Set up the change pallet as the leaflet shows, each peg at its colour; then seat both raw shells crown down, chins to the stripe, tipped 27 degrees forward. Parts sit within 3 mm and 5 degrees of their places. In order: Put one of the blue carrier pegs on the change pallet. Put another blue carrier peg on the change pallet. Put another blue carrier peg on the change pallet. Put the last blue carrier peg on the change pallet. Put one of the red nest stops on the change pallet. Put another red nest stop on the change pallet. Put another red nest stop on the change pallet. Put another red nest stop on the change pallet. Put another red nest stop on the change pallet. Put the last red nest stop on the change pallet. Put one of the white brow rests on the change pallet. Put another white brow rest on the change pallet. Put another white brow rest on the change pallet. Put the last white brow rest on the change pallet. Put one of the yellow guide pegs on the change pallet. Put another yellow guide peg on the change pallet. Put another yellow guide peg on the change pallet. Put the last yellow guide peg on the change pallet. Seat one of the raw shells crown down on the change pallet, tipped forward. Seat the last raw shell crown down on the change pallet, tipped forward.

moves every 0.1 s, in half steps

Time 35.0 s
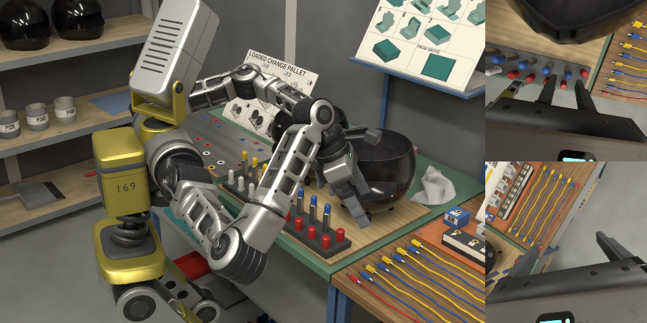C528 R556646483549587490480500402110e493649451 L554698582509599507559500419036e502635633

L505528493498500501500
L502510499
hold
hold
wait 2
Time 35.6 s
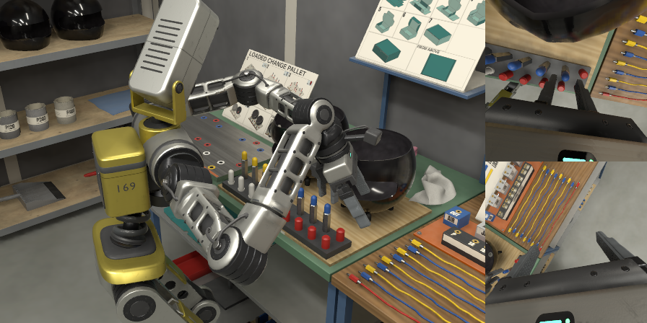C528 R556646483549587490480500402110e493649451 L555701582509599506559500419036e503638632

hold
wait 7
L498528501e501508502
L500556503e504520499
L500574503
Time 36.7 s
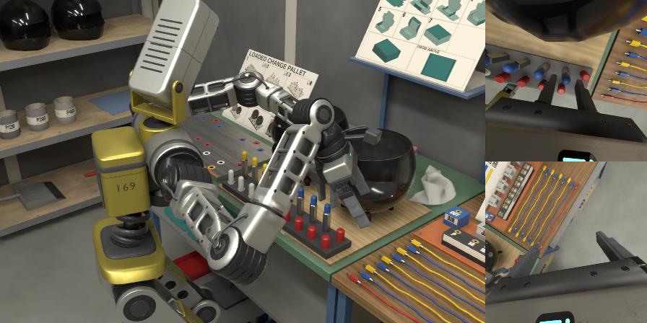C528 R556646483549587490480500402110e493649451 L555707582509599507559500419036e503640632

L500574500
L499558498
L500538500
L500518500
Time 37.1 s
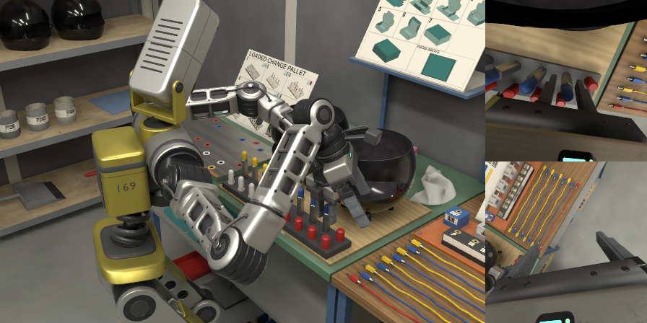C528 R556646483549587490480500402110e493649451 L555719582509599506559500419036e504647631

hold
hold
hold
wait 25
L500500500500500500464
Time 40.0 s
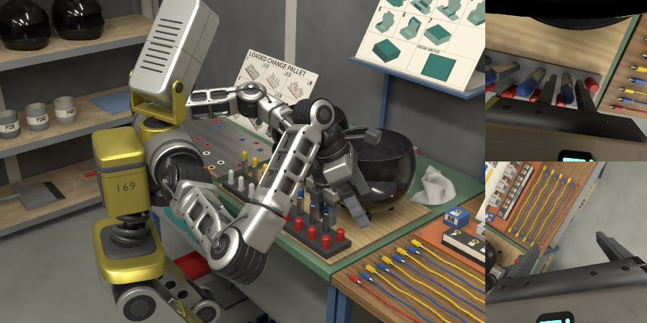C528 R556646483549587490480500402110e493649451 L555720582509599506559500419036e504647631

hold
hold
hold
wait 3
L500474500
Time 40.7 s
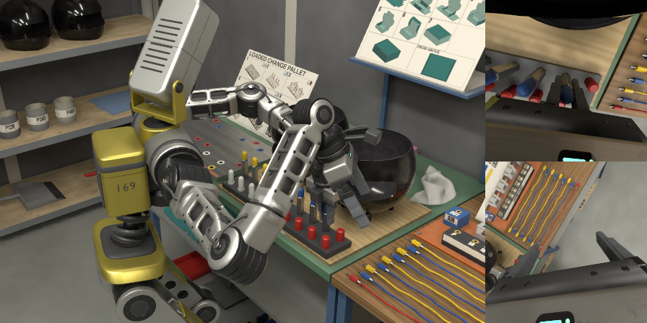C528 R556646483549587490480500402110e493649451 L555720582509599506559500419019e504647631

L498444501
L492416503e491448512
L482404506e488438517
L464402516e482436535
